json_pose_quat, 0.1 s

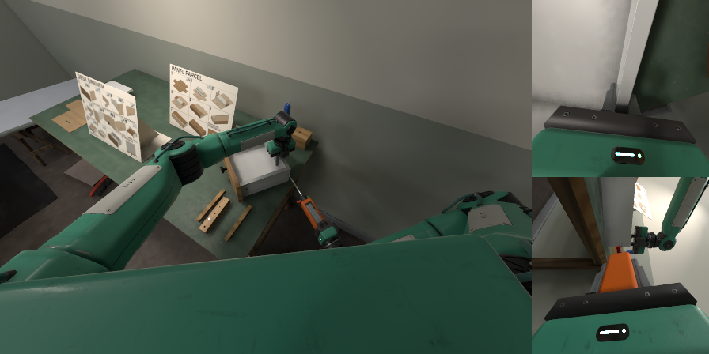R 379 -198 57, 94 33 -1, -5 17 98, 42. L 631 -119 41, -2 3 -100, 31 -95 -3, 15. Base. Head -6 55. Camera 126 -10 671, 56 -5 -83, -10 -100 0
{"right": {"position": [0.379, -0.198, 0.057], "rotation": [0.456, 0.358, 0.614, 0.535], "gripper": 0.042}, "left": {"position": [0.631, -0.119, 0.041], "rotation": [0.016, -0.987, -0.157, 0.009], "gripper": 0.015}, "base": [0.000, 0.000, 0.000], "head": [-0.098, 0.968]}

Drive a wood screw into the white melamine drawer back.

{"right": {"position": [0.384, -0.196, 0.057], "rotation": [0.457, 0.358, 0.614, 0.535], "gripper": 0.032}, "left": {"gripper": 0.000}}
